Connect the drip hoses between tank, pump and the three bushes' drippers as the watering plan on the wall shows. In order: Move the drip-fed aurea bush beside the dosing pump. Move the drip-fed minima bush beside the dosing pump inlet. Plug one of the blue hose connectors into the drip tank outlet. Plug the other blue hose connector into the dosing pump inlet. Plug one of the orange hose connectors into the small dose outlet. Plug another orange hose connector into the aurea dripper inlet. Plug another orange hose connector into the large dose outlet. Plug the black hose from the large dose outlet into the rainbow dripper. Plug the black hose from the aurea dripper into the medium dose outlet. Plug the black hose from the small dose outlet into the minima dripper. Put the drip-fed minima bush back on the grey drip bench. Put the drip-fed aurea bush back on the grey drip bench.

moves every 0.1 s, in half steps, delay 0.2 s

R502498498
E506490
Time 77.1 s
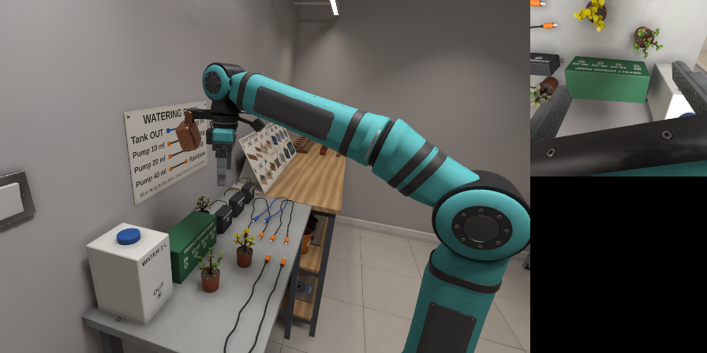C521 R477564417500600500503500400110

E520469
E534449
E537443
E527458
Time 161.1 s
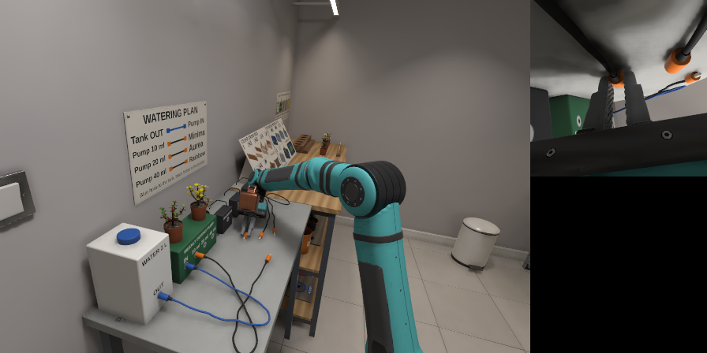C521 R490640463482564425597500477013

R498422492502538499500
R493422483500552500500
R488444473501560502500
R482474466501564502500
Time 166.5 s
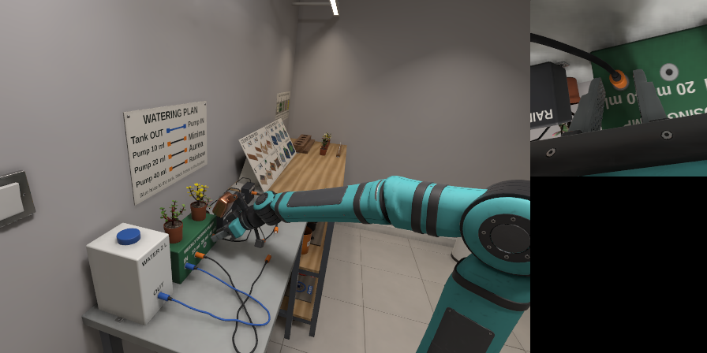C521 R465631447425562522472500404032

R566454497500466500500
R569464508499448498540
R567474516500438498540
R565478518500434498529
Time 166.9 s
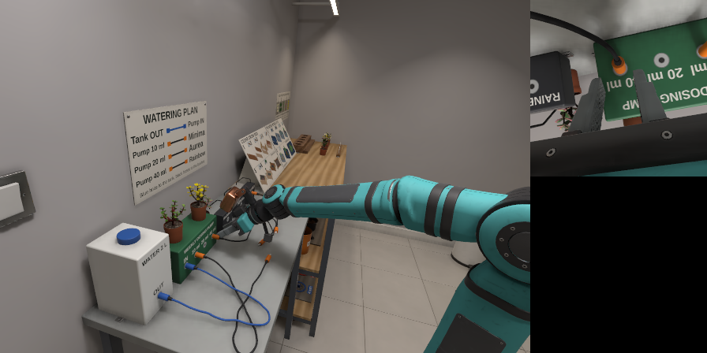C521 R473624445424562517479500402032

R565480518500432500500
R567482517500432500500
R566482518498432500500
R568482518499430498500
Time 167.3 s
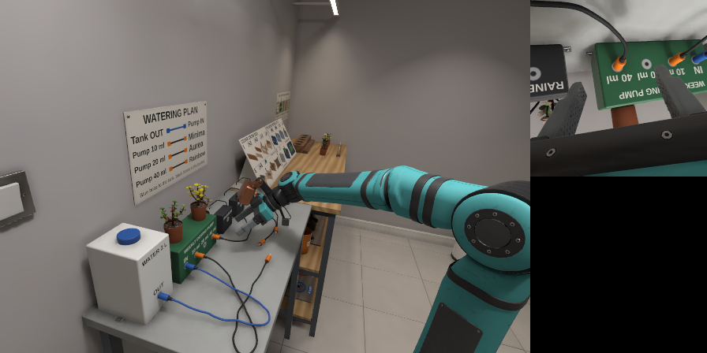C521 R484620448424563487518501402076

R566482518499430497500
R568482518499432497500
R567482519499432497500
R561484517498438499500
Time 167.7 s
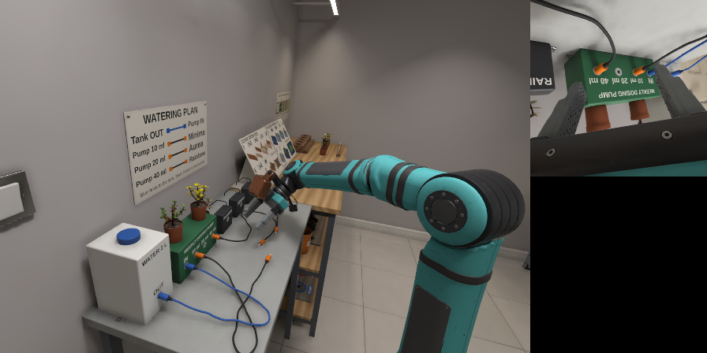C521 R496618452436564457556501417076

R549488514499450499500
R535490508499466498500
R519494504500480500500
hold
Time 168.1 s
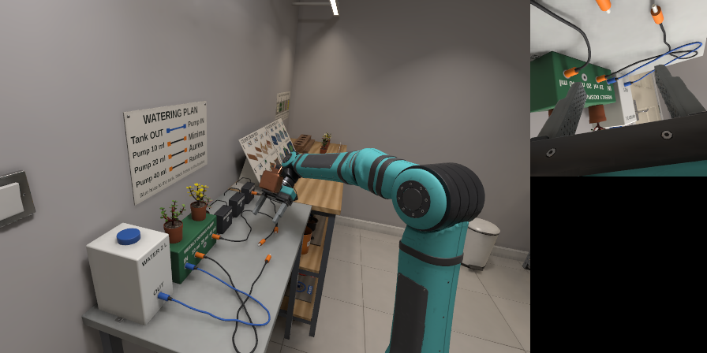C521 R506615455456564437582500443076

hold
hold
R496522498500502500460
R494546497500502500460
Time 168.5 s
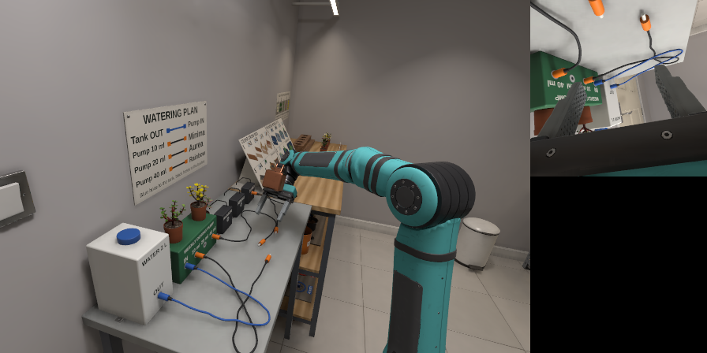C521 R509615456462564433587500451076

R488574495500502500464
R486584496
R487582498
R492572498
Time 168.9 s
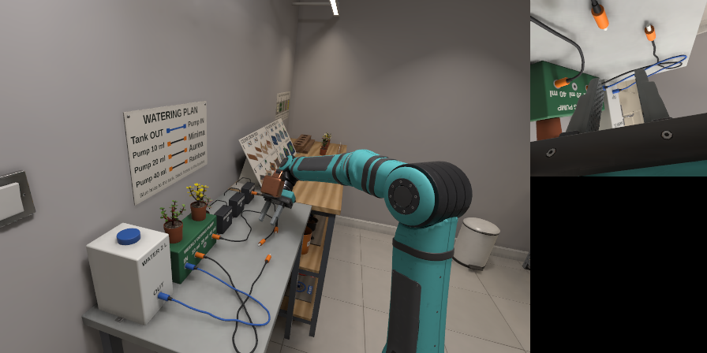C521 R507622455461564434587500450032

R498560497
R501548497
R502530499
R502512499
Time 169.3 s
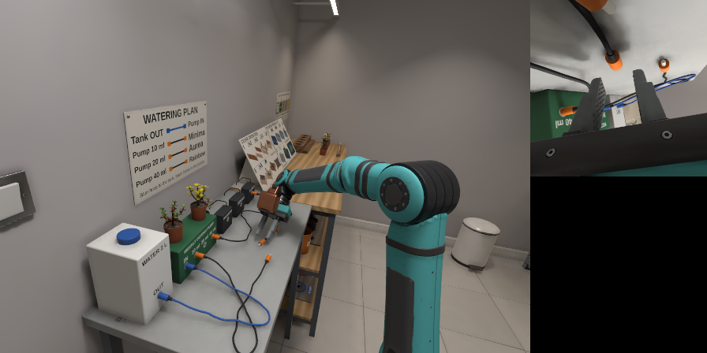C521 R505636455461564434587500450032

hold
hold
R502496499500502500468
hold
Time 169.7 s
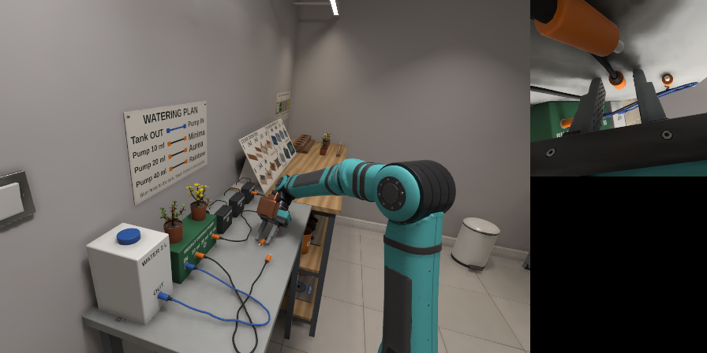C521 R505640455461564434586500450032

hold
hold
R501494497
R501472497500508500500
R500448500500518500500
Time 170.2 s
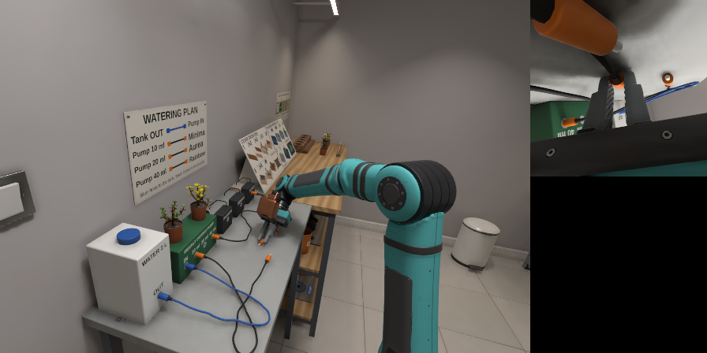C521 R505640455461564434586500449013

R496426505500532500500
R486422512500546500500
R477442519501556502500
R470472526501560502500
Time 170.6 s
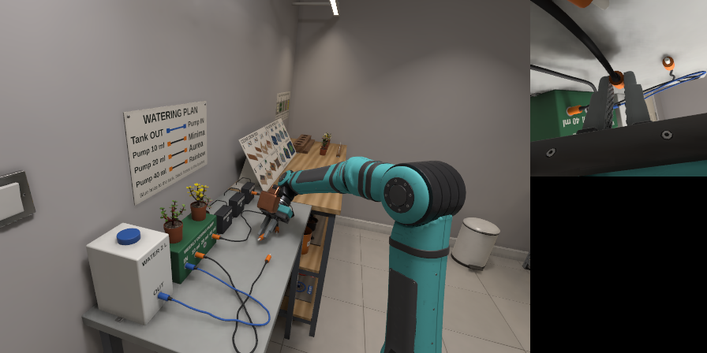C521 R505633456455564438581500441013

R465494533501562501500
R462502534502562501500
R463502533502564501500
R464502533502564501500
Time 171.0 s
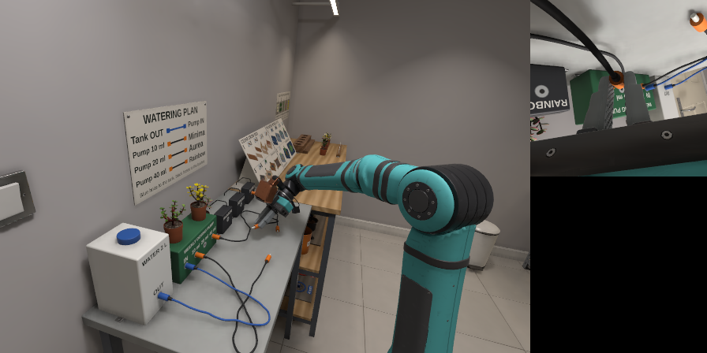C521 R500626460437564457556499417013

R466502534502564501500
R467504534502562501500
R470502528502556500500
R471504525502548500500
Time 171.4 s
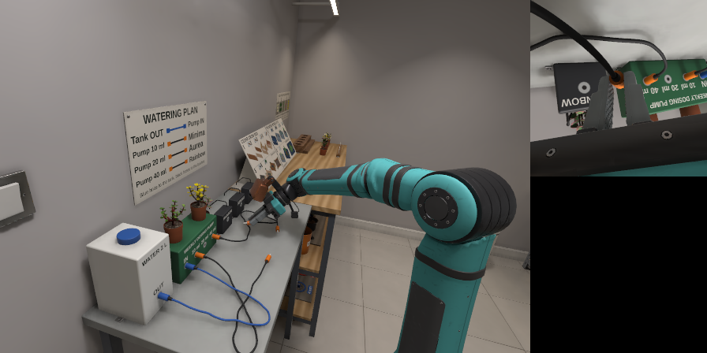C521 R493627466425564484520499402013

R469506521502542502500
R465510520502536502500
R460514516502532502500
R460514515500526502500
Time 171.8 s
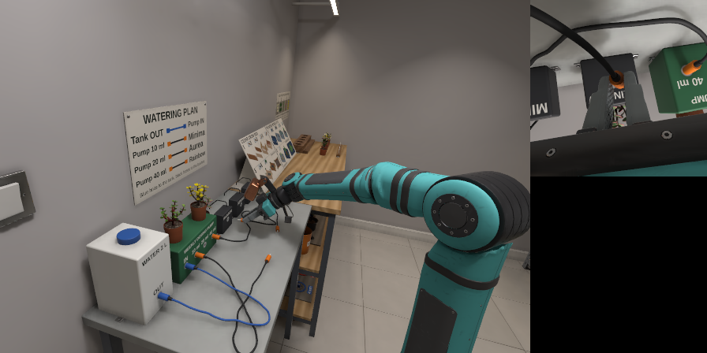C521 R487628471424564508489500401013

R473510508500518502500
hold
hold
hold
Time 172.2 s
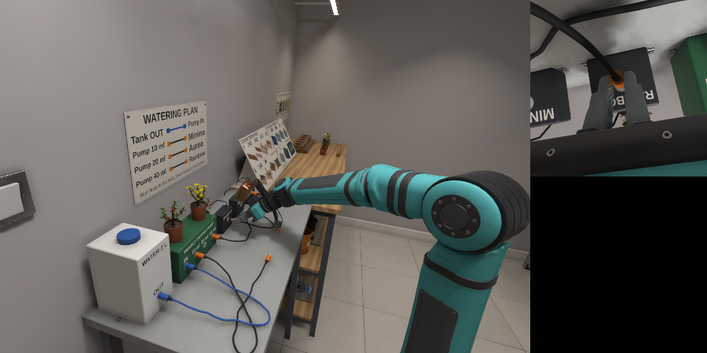C521 R480630474425564520474500404013

R502498499
hold
hold
R498498501
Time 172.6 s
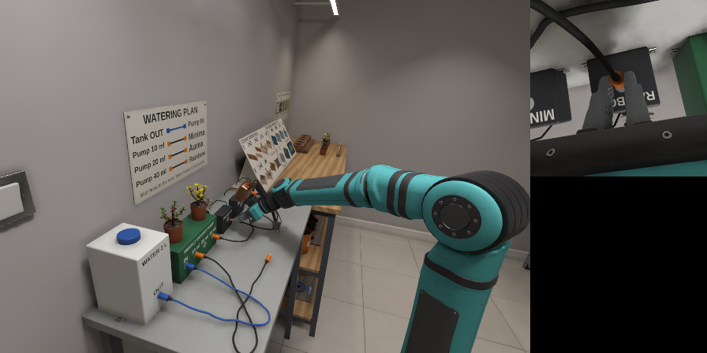C521 R480631474426563522471500404013

R494498502501500502500
R490498503501500504500
R488496502
R488496502
R486496502
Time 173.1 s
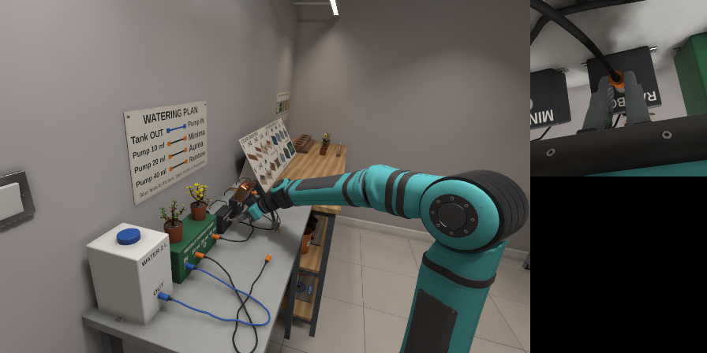C521 R479631475425563522471500404013

R487498504
R483498505
R481498506
R481498506
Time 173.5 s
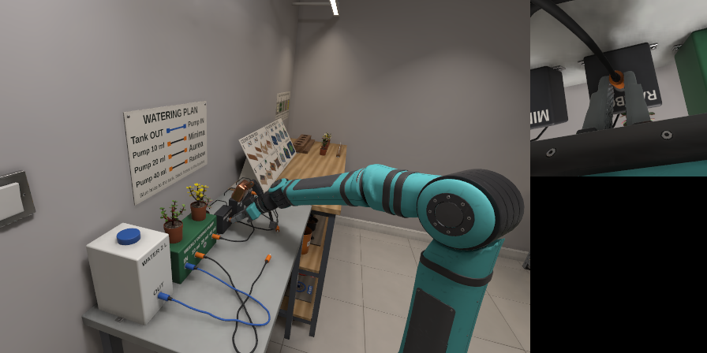C521 R476631475425562522472500404013

hold
R490498503
R498498501
R504498499
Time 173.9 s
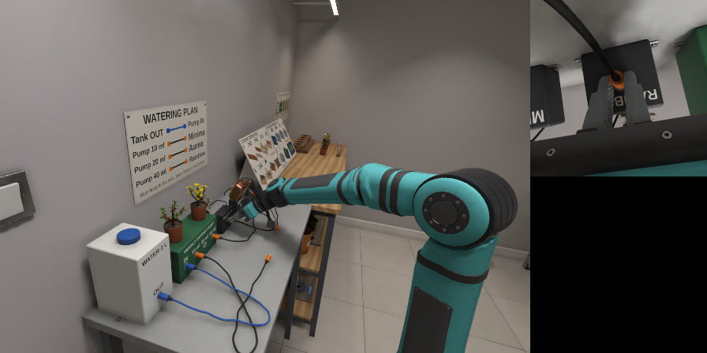C521 R475631476425563522472499404013

hold
hold
R503498497500500500519
hold
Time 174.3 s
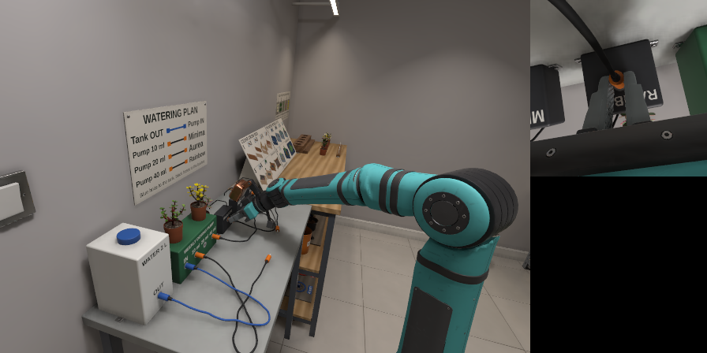C521 R475631476425562522472500404013

hold
hold
R506492498
R521476494
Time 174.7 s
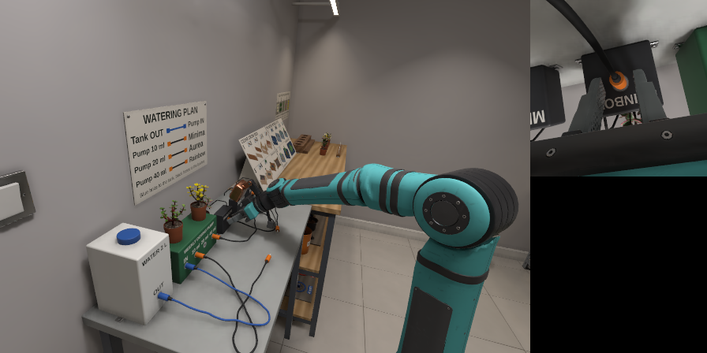C521 R475631476425562522472500404032

R543458489500494500500
R559456489500476500500
R569466493500456500516
R570482499500440498500
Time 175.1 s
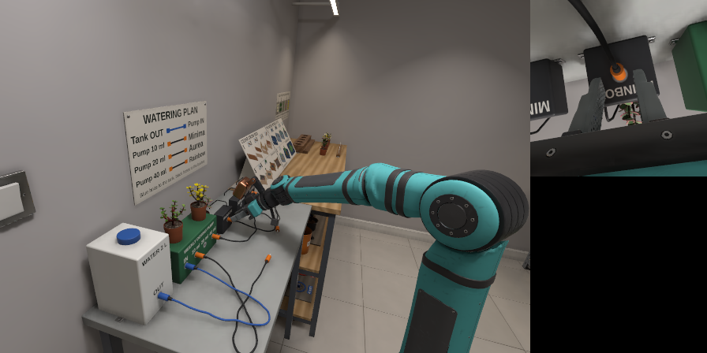C521 R479627475424562520474500403032

R567490503500434498500
R566496503500430498500
R566500502500430498500
R566502503500430500500
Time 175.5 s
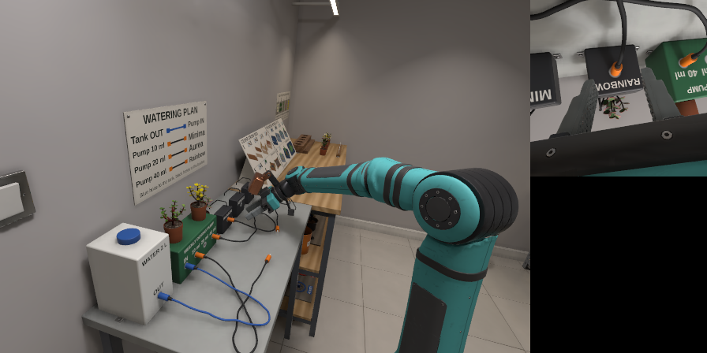C521 R491623475423563494509500400048

R567502503498430500500
R567506503499430497500
R567508504499430497500
R566510504499430497500
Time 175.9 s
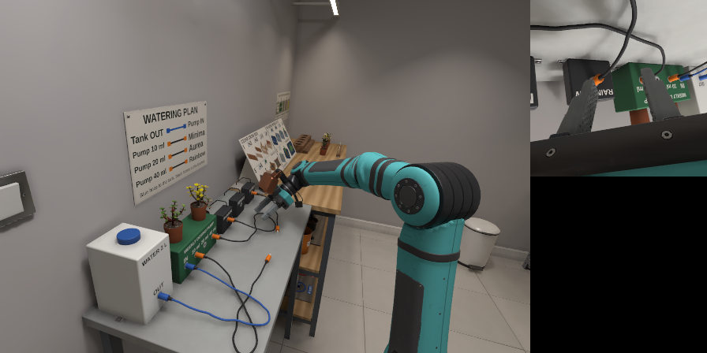C521 R503624475432563462549501413048

R564510503498432499500
R557508502499442499500
R545506501500454500500
R527502501500472500500
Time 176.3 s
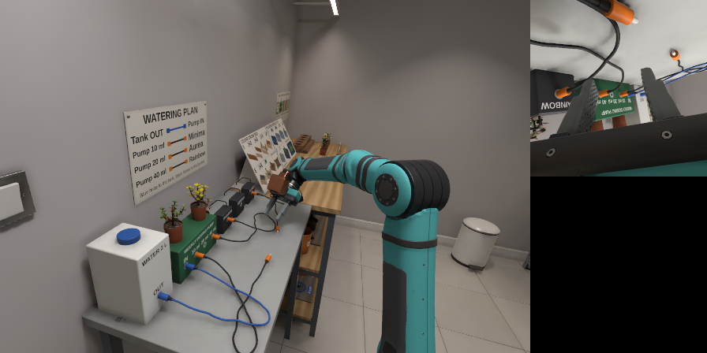C521 R514626476454564439580500440048

hold
hold
hold
R503504501504492498484
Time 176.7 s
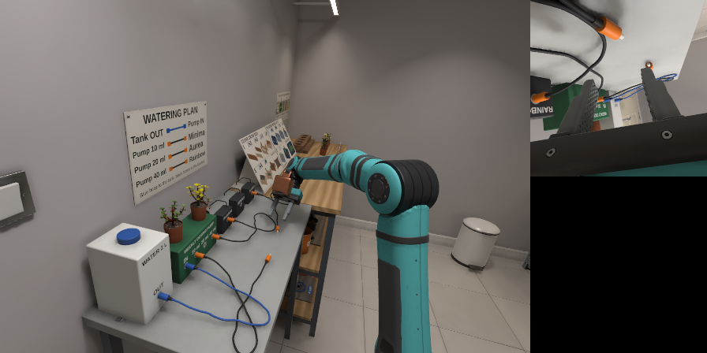C521 R518627477464564432588500453048

R506510503507482496500
R508516507511474495500
R509522509513470494500
R508532508513474495500
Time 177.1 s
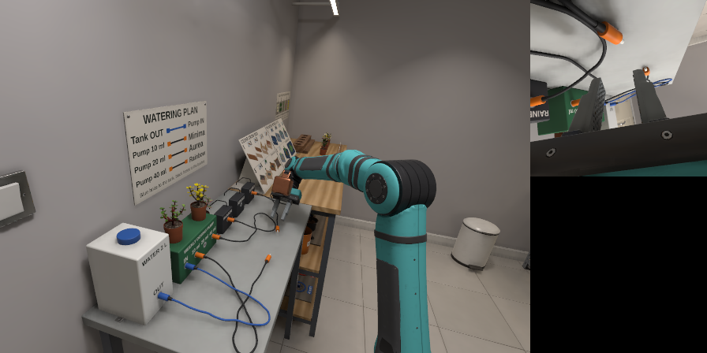C521 R519628477470566432591500459032

R506540504509480497500
R504546501
R504542499
R504526499
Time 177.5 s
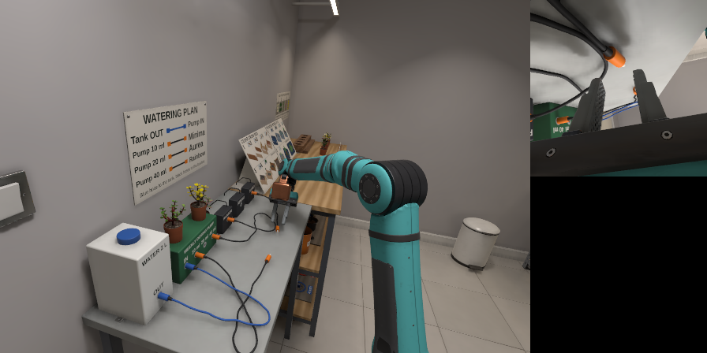C521 R520635479482572433596500473032

hold
R501500498
hold
hold
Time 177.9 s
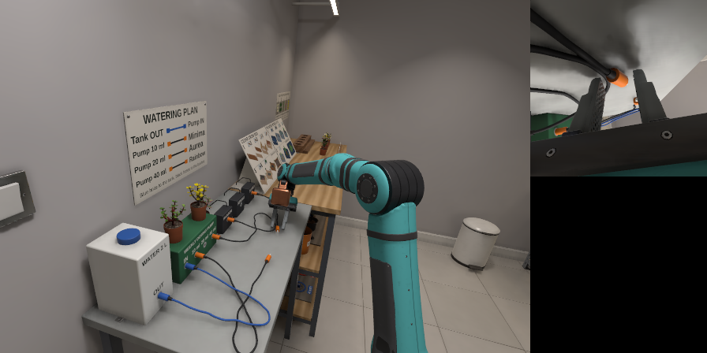C521 R520640479482572433597500474032

R502498499500500500468
hold
hold
R501496498
R501492498
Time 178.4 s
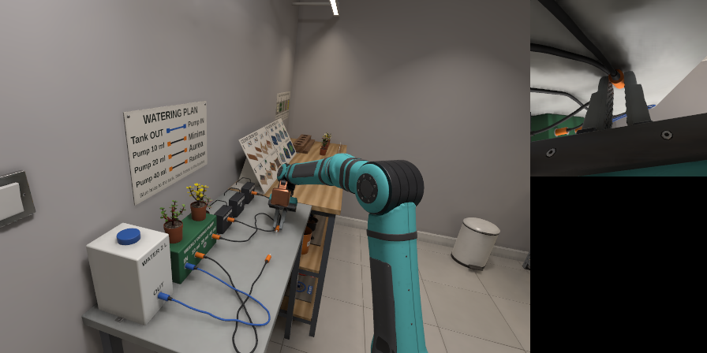C521 R520640479482572433597499474014

R499468498501510502500
R497444495501522502500
R486426481502540499500
R471426461500552500500
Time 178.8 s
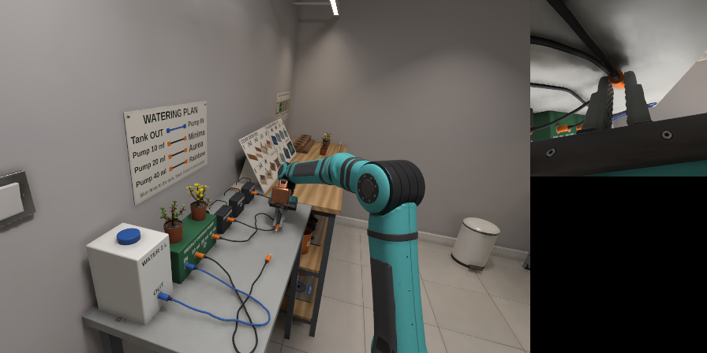C521 R520637479480572433596500471014

R450446438501562502500
R436472422501564502500
R428492411501566502500
R426498408501566502500
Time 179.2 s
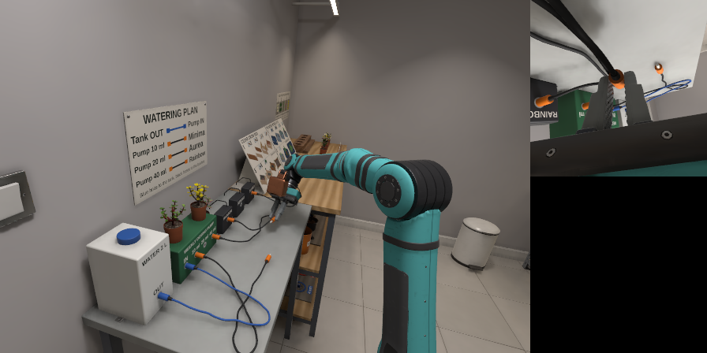C521 R513626471461572443582499443014

R426498408501566501500
R428498409502566501500
R427498408502566501500
R430498408501566503500
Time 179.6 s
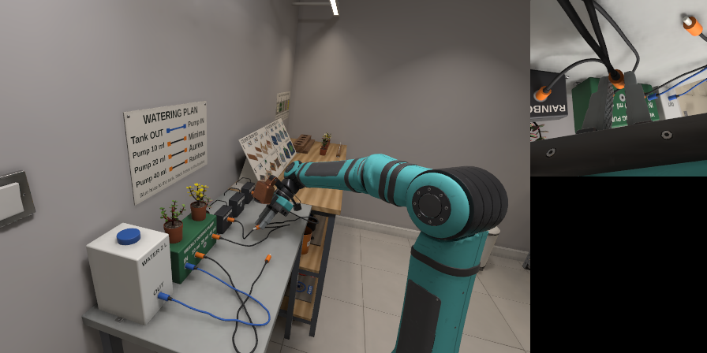C521 R500626455442572463553499415014

R430498409501566503500
R433498412501564503500
R439498427502556502500
R443502444502548502500
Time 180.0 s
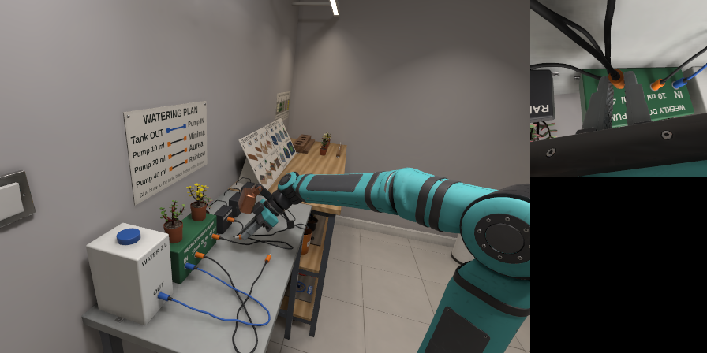C521 R487626440432572489515499401014

R442510467502540502500
R439518484502536502500
R439522500502530502500
R444522506500522502500
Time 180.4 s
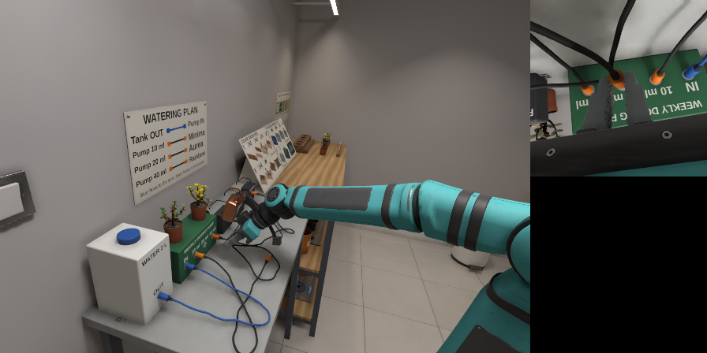C521 R476627431431572511485500401014

R464514506500514502500
hold
R498498501
hold
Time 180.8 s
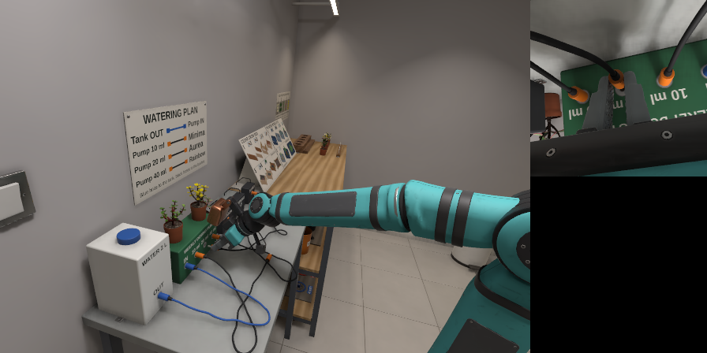C521 R467631432433571520472500404014

hold
R496498499502500506500
R490496503503500511500
R488496503
R488496503502500506500
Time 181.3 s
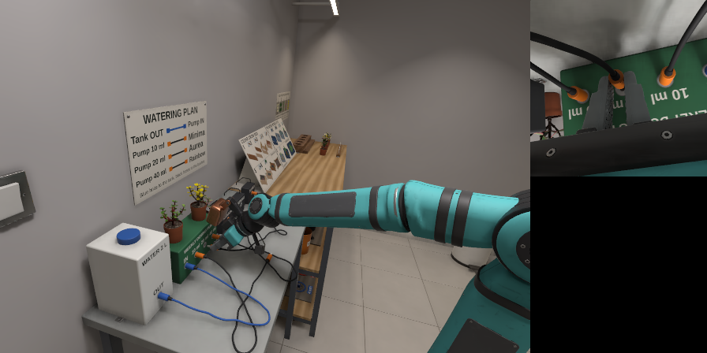C521 R467631432432571520471500404014

R489498503
R487498504
R487498504
R483498505
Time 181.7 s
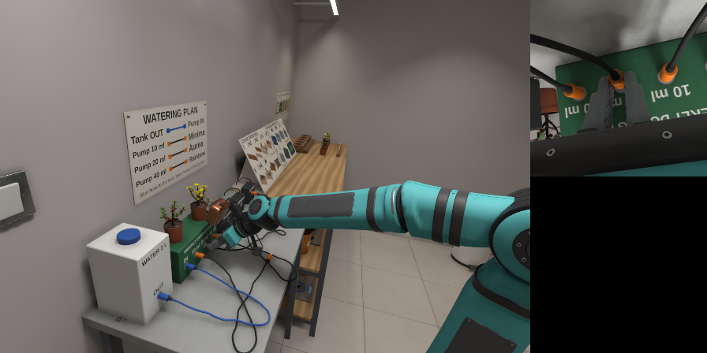C521 R464631432429567521471500404014

R481498506
R481498506
hold
hold
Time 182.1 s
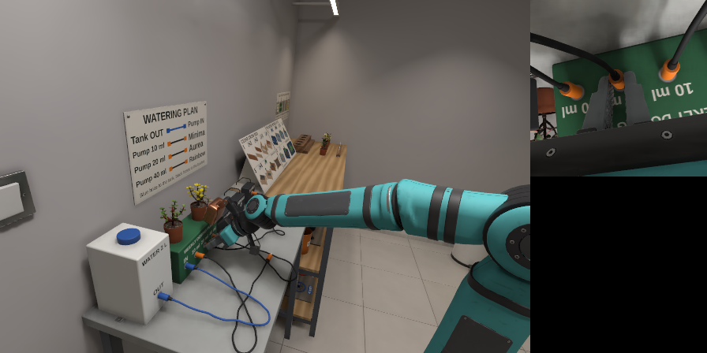C521 R462631433430568521472500404014

R498498501
R502498499
R503498497
hold
